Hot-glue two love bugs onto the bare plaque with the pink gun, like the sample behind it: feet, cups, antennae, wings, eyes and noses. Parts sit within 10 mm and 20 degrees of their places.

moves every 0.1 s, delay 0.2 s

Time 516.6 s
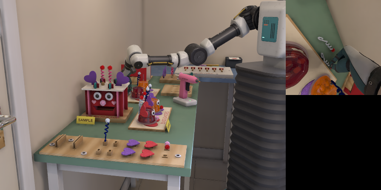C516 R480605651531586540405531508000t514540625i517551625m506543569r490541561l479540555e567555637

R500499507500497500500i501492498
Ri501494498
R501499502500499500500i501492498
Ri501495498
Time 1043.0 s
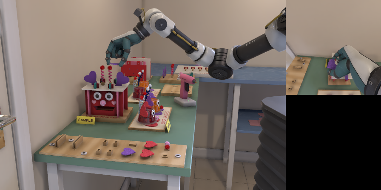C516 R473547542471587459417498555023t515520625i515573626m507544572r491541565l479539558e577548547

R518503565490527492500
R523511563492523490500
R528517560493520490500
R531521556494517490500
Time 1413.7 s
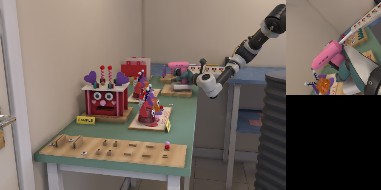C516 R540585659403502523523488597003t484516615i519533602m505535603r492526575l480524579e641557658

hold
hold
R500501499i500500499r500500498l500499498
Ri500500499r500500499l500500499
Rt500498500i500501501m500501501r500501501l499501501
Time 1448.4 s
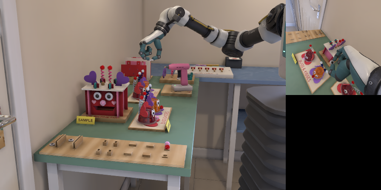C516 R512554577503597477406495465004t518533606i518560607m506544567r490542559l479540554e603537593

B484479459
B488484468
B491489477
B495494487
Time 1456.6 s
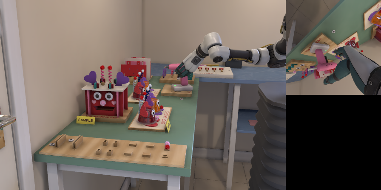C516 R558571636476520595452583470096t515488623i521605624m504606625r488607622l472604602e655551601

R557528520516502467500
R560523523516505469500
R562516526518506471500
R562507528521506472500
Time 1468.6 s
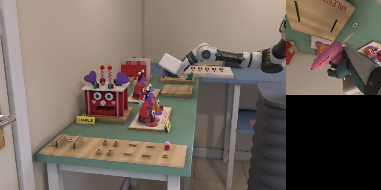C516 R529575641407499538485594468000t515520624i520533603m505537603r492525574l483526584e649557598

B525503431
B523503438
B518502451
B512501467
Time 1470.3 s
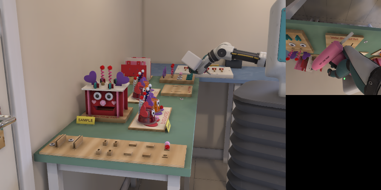C516 R563575669423500564476593471000t515520624i520533603m505537603r492525574l483526584e665557593

R471496479463505514500
R470495478462505514500
R471496479461505514500
R471496479461505514500
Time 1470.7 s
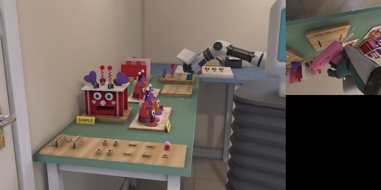C516 R554576663426514566461570441000t515520624i520533603m505537603r492525574l483526584e657559594

R472497482462506514500
R473498482462506514500
R473499483462506514500
R474498484463506514500
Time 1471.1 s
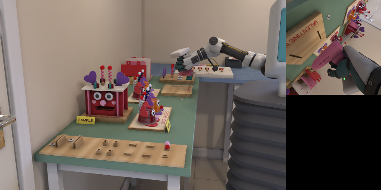C516 R543576656426533559446525419000t515520624i520533603m505537603r492525574l483526584e648562594

R474498483463507513500
R474498482463506513500
R473498481462506514500
R473498482463506515500
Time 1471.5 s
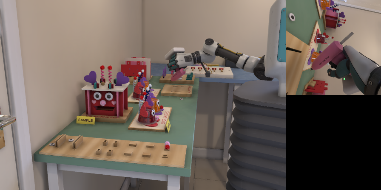C516 R531577649423547543439468427000t515520624i520533603m505537603r492525574l483526584e639565592

R472498481463506515500
R472498481463506514500
R473499482464506514500
R477500484467505512500
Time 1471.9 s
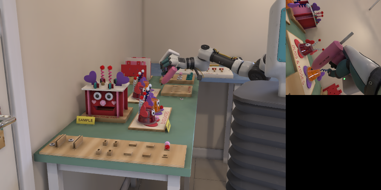C516 R522577642417549527444432454000t515520624i520533603m505537603r492525574l483526584e633568589

R482500487473504510500
R488499491481503506500
R494499495491502503500
hold
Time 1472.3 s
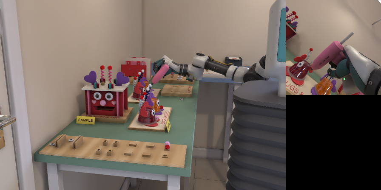C516 R512578636411544512455411493000t515520624i520533603m505537603r492525574l483526584e627572584

hold
hold
Ri500499495m500497493
hold
Ri500499495
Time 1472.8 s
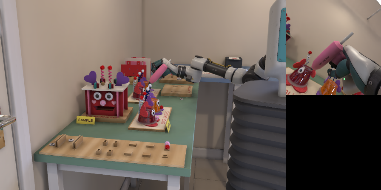C516 R510578635410542510458409501000t515520624i520533603m505537603r492525574l483526584e626573582

Ri500499496
Ri500499495m501500498
Ri499498494
hold
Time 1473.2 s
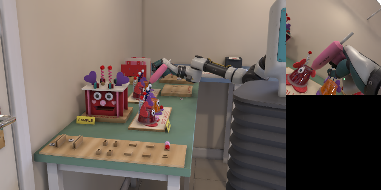C516 R510578635410542510458409501000t515520624i520532597m505534597r492525574l483526584e626573582

hold
Ri500499500m499500501
Ri501498500
Ri501497499m499499501
Ri501496497
Ri500497495
R499500498i499498493m501500499
R496505499502500500500
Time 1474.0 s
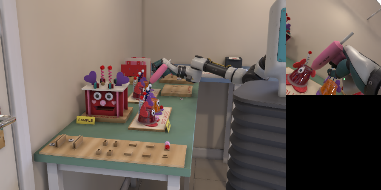C516 R510578635410542510458409501000t515520624i520530597m505534597r492525574l483526584e626573582

R493508499i499501499
R492508499503499500500i500501501
R493504498
R495502498
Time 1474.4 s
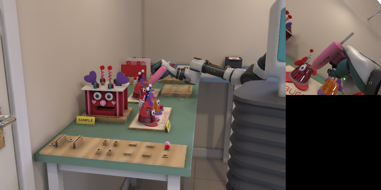C516 R508581635410541510458409499000t515520624i519532596m506534596r492525574l483525584e622572582

Ri500498497m499500499
R499498498i499497496
hold
hold
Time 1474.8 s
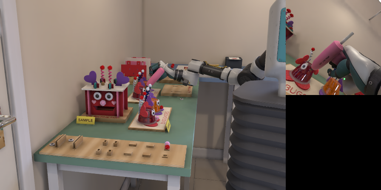C516 R506582635410541510458409498000t515520624i520532596m505534596r492525574l483525584e620572582

hold
R500498498
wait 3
Ri500499495m501499493
Ri500498494m501493487
R500497499m501494487
Rm501494487
Rt500502500i500499497m501495487
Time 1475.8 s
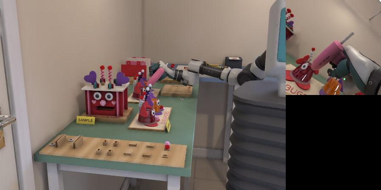C516 R506582635410541510458409498000t515520624i519531594m505534592r492524574l483525584e620572582

hold
Ri500499497
hold
hold
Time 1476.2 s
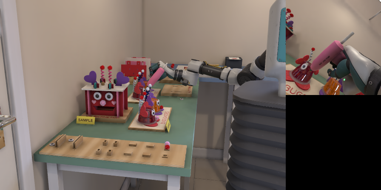C516 R506582635410541510458409498000t515519624i519531592m506533590r492524574l483525583e620572582

hold
Ri500499494m500497490
Rm500496489
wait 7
Ri499499494m500496489
Ri499499493m500496488
hold
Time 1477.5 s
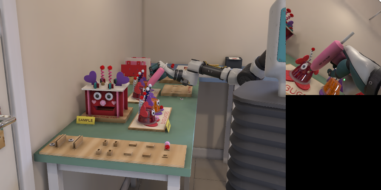C516 R506582635410541510458409498000t515519624i519531590m506534589r492524574l483525583e620572582

Ri500499495
Rm500495490
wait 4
R500497499
R498495501
R497492501
R498489499
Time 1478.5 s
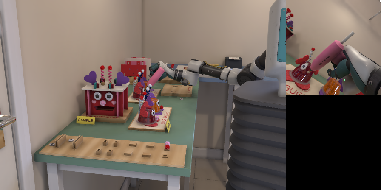C516 R506582635410541510458409498000t515519624i519531588m505534587r492524574l483525583e620572582

R500490497
R501493497
R501496498
hold
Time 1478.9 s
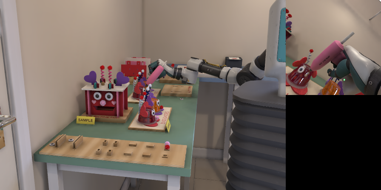C516 R505580635410541510458409498000t515519624i519531588m505534587r492524574l483525583e619571583

hold
Ri500501506m500503509
Rm500506511
Ri501501506m500508512
Rt500501500i500500505m500505509
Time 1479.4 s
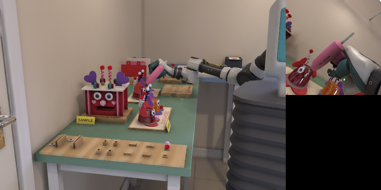C516 R505579635410541510458409498000t515520624i519532593m505535593r492524574l483525583e619571582

Ri500499503m500499504
Ri500499503m500496500
hold
hold
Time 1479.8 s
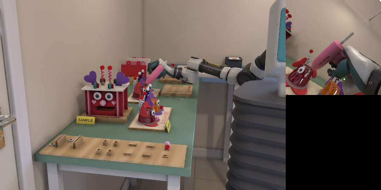C516 R505579635410541510458409498001t515520624i519533599m505540603r492525574l483525584e619571582

hold
R504492503
R509487504498499500500
R519488492486491498500
R526495474472483496500
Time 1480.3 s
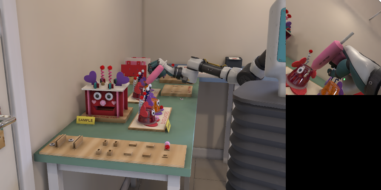C516 R506578636410541510458409498000t515520624i520532601m505537601r492525574l483525584e620571583

R532501457462477494500
R534504445457475491500
R536507437455474489500
R537509431453475484500
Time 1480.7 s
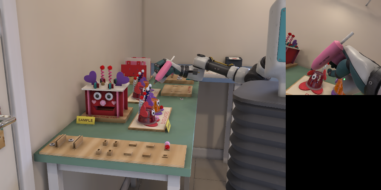C516 R516577625413543475452415521000t515520624i520532601m505537601r492525574l483525584e628572584

R538511428453475481500
R538517428450476477500
R535524433449478474500
R525525451460484479500
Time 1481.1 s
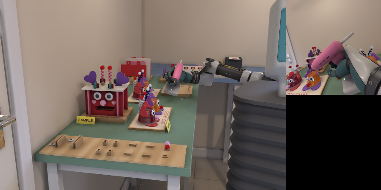C516 R531581598437528428426449544000t515520624i520532601m505537601r492525574l483525584e643577579

R512520475479492488500
R503512493
hold
hold
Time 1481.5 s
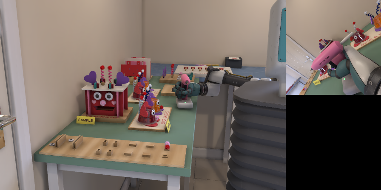C516 R540589581455504411411488544000t515520624i520532601m505537601r492525574l483525584e650581572

hold
R499500499500500501500m500499500r500501498l503499498
R499500499t500501500m500499500r500500499l501500500
Rt500498500i500501500m500502500r500501501l499501501
Rt500496500i500503501m500504501r499503501l498502501
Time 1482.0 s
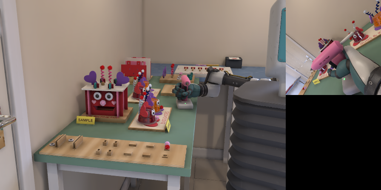C516 R540590581455504411411488544000t515520624i520532601m505537601r493525575l483525584e650581571

Rt500492501i501510508m500510506r498507508l497508506
Rt500477501i501532521m499537519r495541538l495534523
R503499505t500481501i503542522m499534519r496564541l495557523
R511496521t500490499i500539513m499533513r496553529l496550514
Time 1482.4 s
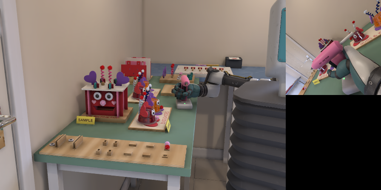C516 R540590581456504411411488544014t515514625i520540607m505545606r491530582l478531590e650581571

R520493539t500502499i499525504m499520505r500525508l498525501
R526491550i499515501m500515503r500508502l498512497
R524491546i499508500m500509501r501504501l498508498
R515493528i500504500r500504500l498507498
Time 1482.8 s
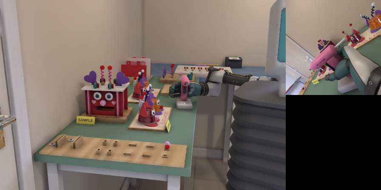C516 R543589588455504411411488544068t515500625i522583625m504583624r487587621l474585610e651578576

Rt500499500i500502500
Rr500502500
R499498498i500501500l500501500
Rr500501500
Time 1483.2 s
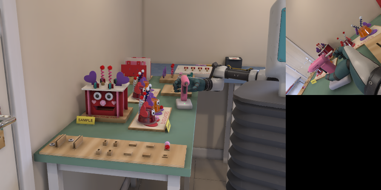C516 R550587601455504411411487544075t515502624i521591626m504592625r487592622l472593608e652572584

Ri499502500m500498500
Rt500496500i498505500m500481495r500489499l501497501
Rt500491499i496509499m500462479r501466488l503475502
Rt500489499i495510498m501460461r502452465l507451486
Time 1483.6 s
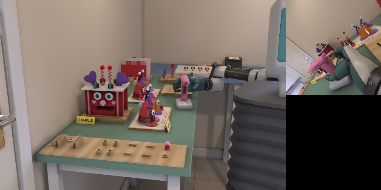C516 R550587601455504411411488544076t515501624i521593626m504591625r487593622l472593608e652572584

Rt500491498i496508498m502474461r502462451l506452462
Rt500495499r501483463l501474454
Rr501497483l500496468
Rm500499494l500501489
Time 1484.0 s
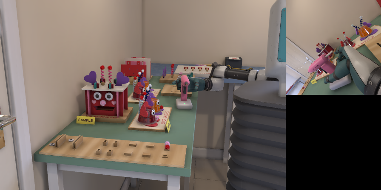C516 R549587601455504411411488544071t515490623i516604624m505546587r489543587l478543593e652572584

Rr501500498l501501498
R500499500503499499500t500507502i500488502r500501496l501501498
R499502504511498496500t500512501i500482498
R497505509522496492500i500484496
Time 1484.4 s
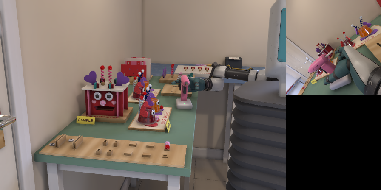C516 R550587601455504411411488544073t515487623i515606623m506544575r490540570l478538562e652572584

R496508513532495489500t500510499i500486485r500500499l500500499
R496510516539494487500t500510494i501488485
R496512517543494485500t500512487i501490489
R495514518545495484500t501511484i502491496
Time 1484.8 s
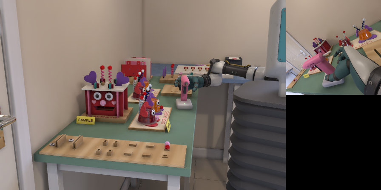C516 R549591605462535414407485535045t515502624i515581614m506544575r490540566l479539560e649570587

R496515517545496483500t501511488i501495500
R497515516544497483500t501511494i500496500
R498515514542499484500t500503499i500497499m500500499r500500499
R499515513538501485500t501509498i502488496m500500497r500500497l500500498
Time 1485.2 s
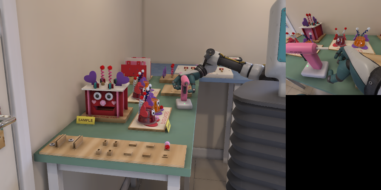C516 R548598612477577441403488522027t516516608i517571608m506544575r490540566l479539560e644571586

R500515510533502487500t501502499i500500501m501500500r500499500l501500500
R501515507526502489500i499503502m500500501r500500501l500500501
R501514503516501493500t500499501i499506502l500500501
R501514500
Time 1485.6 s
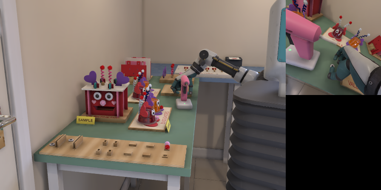C516 R548605620494599486402497518014t517525606i518564606m506543573r490540565l479539559e635579576

R501511499
R501508499
hold
hold
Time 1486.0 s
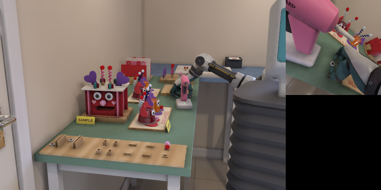C516 R548611622500600500402500519018t517524607i517570608m506543574r490540566l479539560e631582570

Rt500502499i500499500
R501500498t500512499i501488500
R501501499
Rt501508500i501493500
Rt501498499i500501499m500500499r500500499
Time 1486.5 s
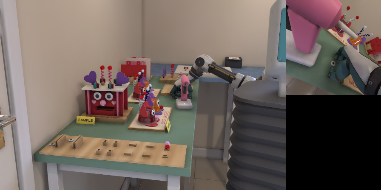C516 R548611622500600500402500519013t517527606i517567607m506543574r490540566l479539560e631583570

R501501499t501499498i500499498m500500497r500500497l500500498
Rt500499499l501500497
Rt500501500i500497500m500500497r500500497
Rt500502500m500500497r500500497l501500498
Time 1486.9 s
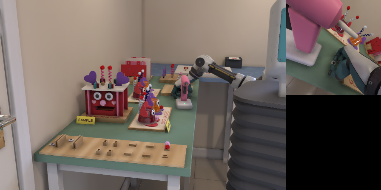C516 R549612622500600500402500519006t518532605i518562606m506543573r490540565l478539559e632583570

R501494498t500503500m500500497l500501498
R500490499498503499500i500497499r500501498
R495483500487517499500t501503499i501496499l500501498
R489479501473533497500t501504498i501495498m500501498r500501498
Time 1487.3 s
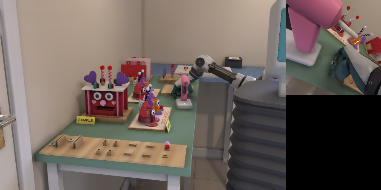C516 R549611621500600500402500519005t518532606i518561607m506543569r490540561l479540556e632583570

R484477502463544497500t500505498l500501498
R480478503459548496500t500506497i501494497m500500497r499501498
R477480504458550497500m500500497r499501498l500501498
R475482505457551497500r500501498
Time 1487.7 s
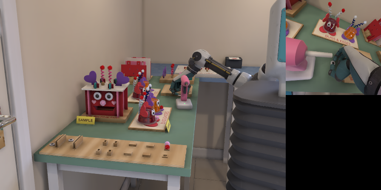C516 R545605621498596471414513550005t518532606i518560607m506544567r490541559l479541554e625579574

R473485504456550496500i501493497m500501498r500501498
R472487504455550496500
R471491502455548494500
R470494500454547492500
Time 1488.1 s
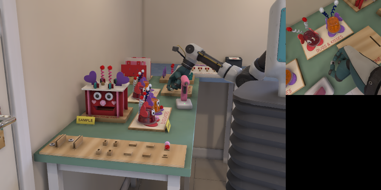C516 R535598621469568433459554574005t518532606i518560608m506544563r490542557l478542552e616573579

R469496497453546489500
R469498496453545487500
R468500495452544485500
R468502495451542483500
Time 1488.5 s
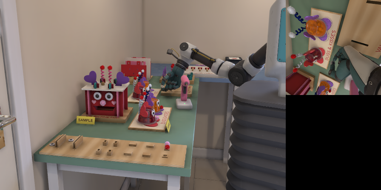C516 R522594622431531435504592539005t518532606i518560608m506545563r490543556l478542552e608567582

R469504495451539482500
R472504496455535482500
R479503496470523488500
R487501496
